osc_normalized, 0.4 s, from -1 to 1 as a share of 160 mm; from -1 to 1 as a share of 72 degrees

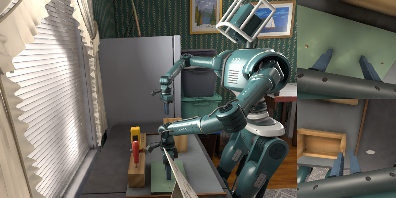R 442 -223 934, 0 0 -100, 33 -94 0, 15. L 479 226 781, 0 0 -100, -1 -100 0, 70. Base. Camera 555 1122 1351, 0 -97 -23, -100 1 -4

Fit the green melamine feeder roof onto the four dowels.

[0.000, 0.000, 0.000, 0.000, 0.000, 0.000, 0.73, -0.041, -0.020, -0.011, -0.002, -0.002, 0.000, -0.27, 0.000, 0.000, 0.000]
